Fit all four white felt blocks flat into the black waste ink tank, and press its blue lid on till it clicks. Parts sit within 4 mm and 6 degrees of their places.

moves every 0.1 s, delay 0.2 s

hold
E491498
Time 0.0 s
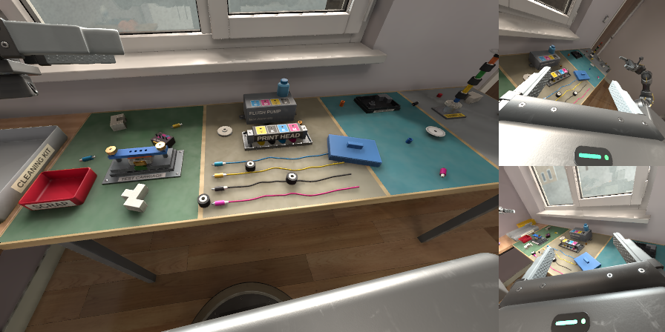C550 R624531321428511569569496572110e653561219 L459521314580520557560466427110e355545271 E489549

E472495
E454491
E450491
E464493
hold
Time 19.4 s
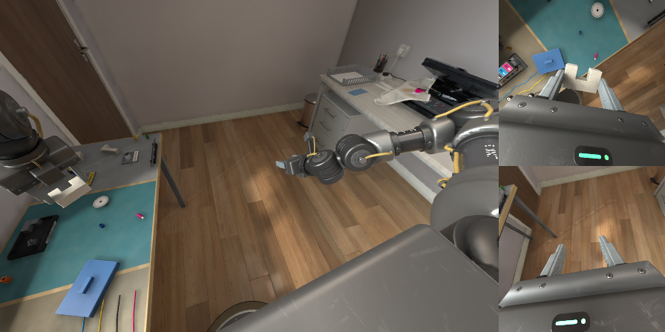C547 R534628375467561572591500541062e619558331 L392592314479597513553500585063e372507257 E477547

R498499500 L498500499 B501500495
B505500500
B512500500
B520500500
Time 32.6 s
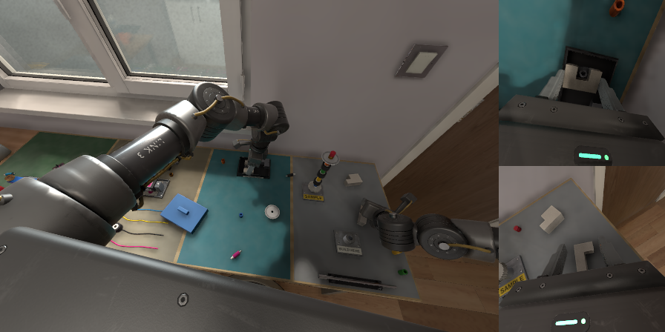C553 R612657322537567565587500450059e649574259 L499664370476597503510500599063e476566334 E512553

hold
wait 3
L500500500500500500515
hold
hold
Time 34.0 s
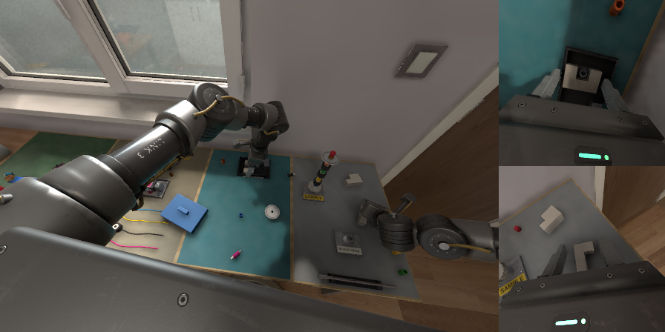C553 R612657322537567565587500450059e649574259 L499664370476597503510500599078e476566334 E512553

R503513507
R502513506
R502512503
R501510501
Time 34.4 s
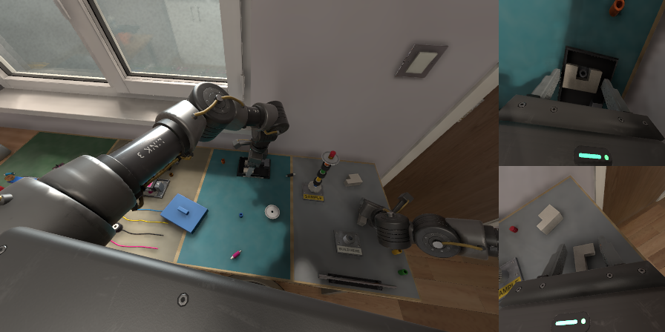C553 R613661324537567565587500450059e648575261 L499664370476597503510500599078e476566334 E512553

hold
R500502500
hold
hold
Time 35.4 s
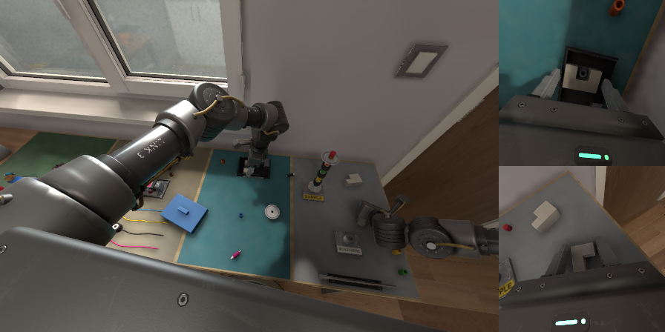C553 R614664325537567565587500450044e646576264 L499664370476597503510500599078e476566334 E512553

hold
hold
R499500500500500500490
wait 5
R499492499 L499491500500500500504
R494485498 L496483502
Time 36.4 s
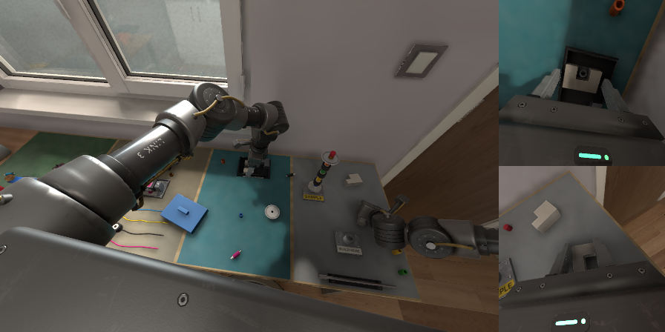C553 R614664325537567565587500450041e646576264 L499664370476597503510500599078e476566334 E512553

R477481496500499500500 L483473505500502500500
R458483494500497500500 L467470506500504500500
R445486496500496500500e486544494 L455469504500509500500
R440489500500495500500 L447474499500513501500
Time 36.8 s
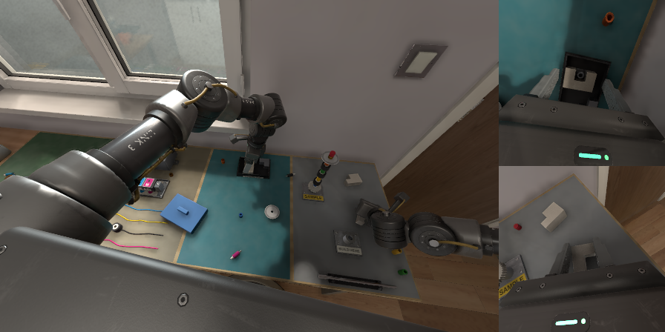C553 R608659324536567565587501451041e647577261 L495657371476597503512500599082e472561336 E512553

R440491504500495500500 L445478493500516502500
R440491509501494500500 L445480489500516503500e445470505
R441493512501494500500e464528529 L445483487500515503500
R441493516501494500500e461524531 L444485485500515503500
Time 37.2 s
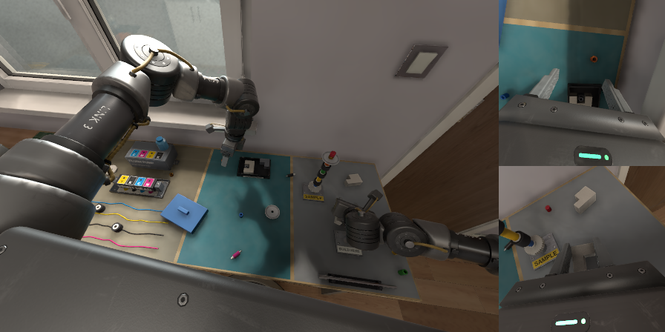C553 R585655324531567567590500457041e640594261 L475647370475597509530499595082e449548342 E512553

R441494519500494500500e457524529 L443486485501515503500
R442496522500494500500e456523526 L443488483501515503500
R444495525500494500500e455519525 L443489483502515504500
R446496527500494500500e454516523 L444490483502515504500
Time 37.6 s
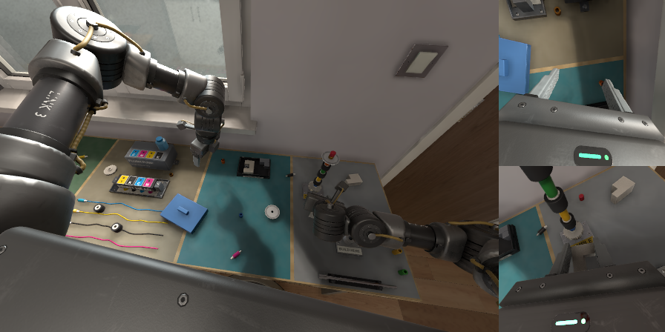C553 R564652329527567569593500464041e624605272 L456641365474596514547499588082e428538342 E512553

R447496529501494500500e455514521 L444492483502515503500
R448497532501494500500e454511520 L444493482502515503500
R450497534500494501500e455508518 L444494481502514503500e437505472
R451498535500494501500e455505517 L445494481503513504500e433513465
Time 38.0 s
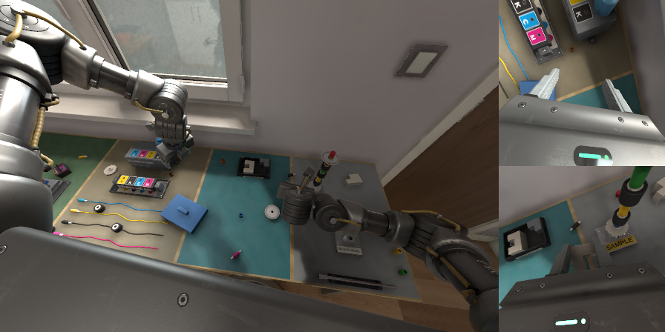C553 R540651341521566572596500472041e606613281 L430637357474594524566499575082e406533336 E512553

R453498537501494500500 L444496480504512504500e434514459
R454498540501494500500 L444497480504512503500e434514449
R456499542500494501500 L445497480504511503500e433522438
R457501542500494501500 L445498480504510503500e436531429
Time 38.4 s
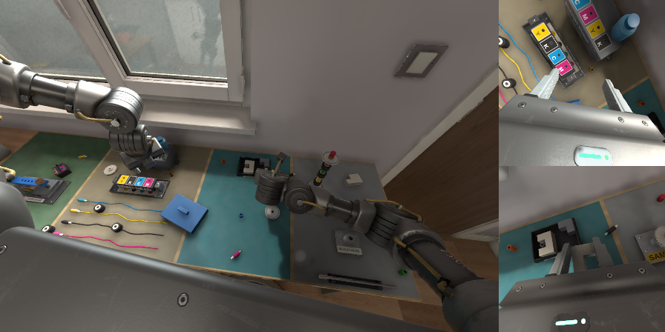C553 R520650356515566573598500480041e588615288 L408635350475591533579500561082e380536322 E512553

R459501544501494500500 L445499480505509503500e441535418
R463502544501494500500 L444500480505507503500e451536409
R470505539 L444501479505506503500e463536406
R479507530 L444501479505504504500e475532408
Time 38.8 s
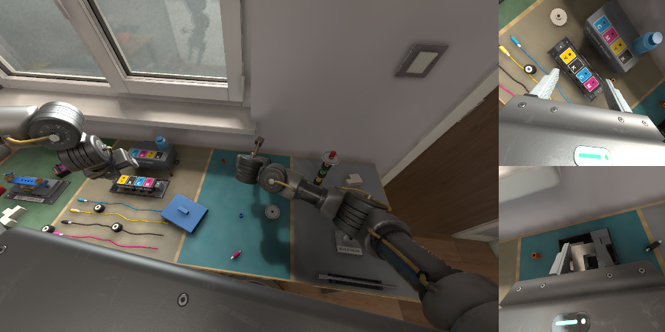C553 R503650373509567574599500487041e569613294 L386634342477588541587499550082e355546294 E512553

R489508517 L444502478506503504500e487528409
R497510507500499500500 L444503478506501503500e496527414
R502507501 L445504479506500503500e503527422
L445504479507498504500e510526432
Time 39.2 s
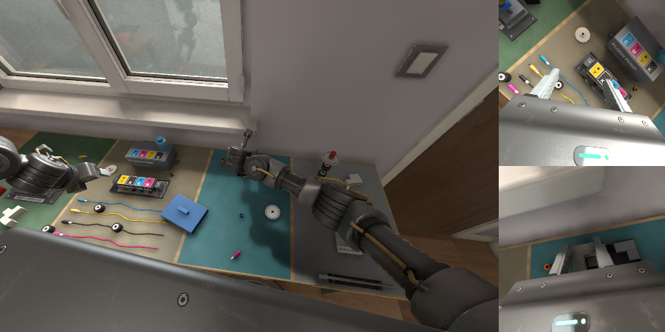C553 R495654383508567574599500490041e555607298 L364635334476584549589500545082e344560257 E512553

L444506480507497504500e513523442
L443507480507495504500e515521451
L443509480507493504500e515520462
L444510480506491505500e514520470
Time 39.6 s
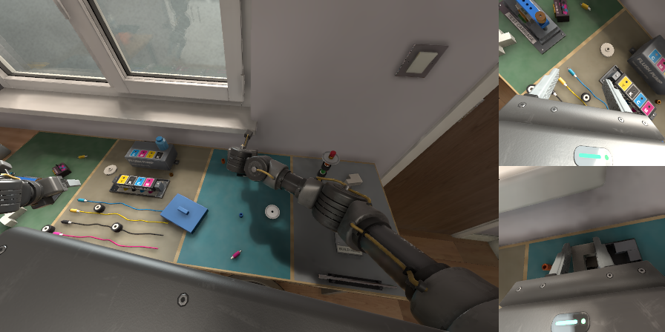C553 R496655383507567574600500490041e554608298 L344637326471579554588500548082e346569229 E512553

L443511481507489505500e513519478
L443511482507487505500e511518485
L445514484506485505500e509520493
L447514486506483506500e507522501
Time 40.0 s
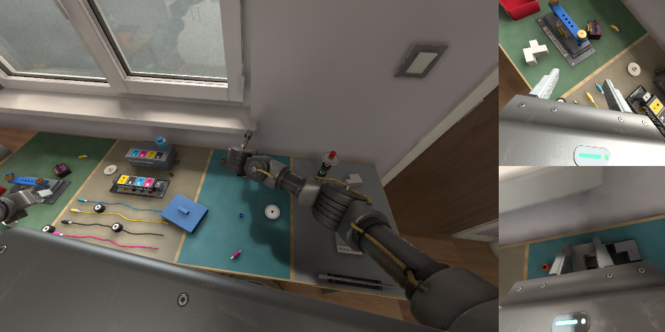C553 R496655383507567574600500490041e554608298 L321641318460572557582500558082e352577216 E512553

L455514490505481506500e505521507
L463512493504480505500e504521512
L465513497504480505500e505526519
L463516499503481505500e504525524
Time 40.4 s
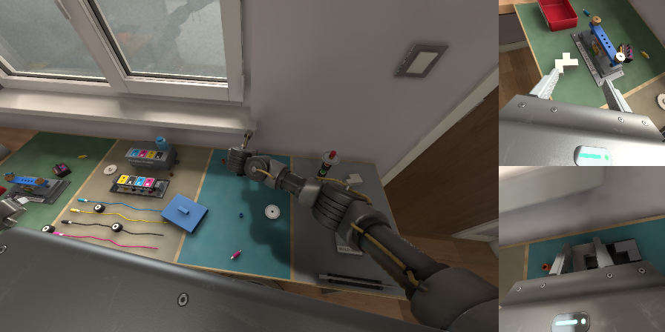C553 R496655383507567574600500490041e555608298 L298647312441563550564500577082e355585216 E512553

L466519505502486504500e500519530
L471517511501492503500e497512532
L482512513e499510525
L491507510e501509516
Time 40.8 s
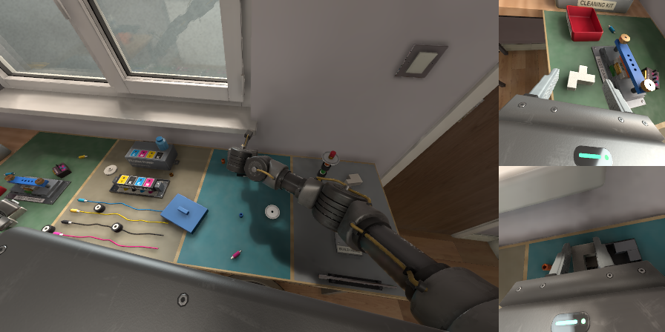C553 R496655383507567574600500490041e555608298 L284654312428558537546500589082e356594224 E512553

R500499500 L499502506500500500500
hold
L501499501
L500500501
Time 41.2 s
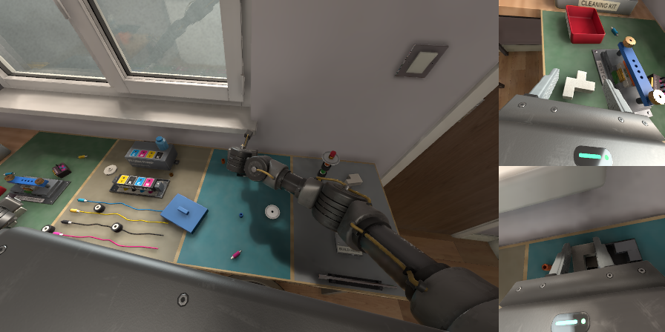C553 R495655383507567574600500490041e554608298 L281657315427558536544500590082e356597232 E512553

hold
R501501500
R501503500
R501504500
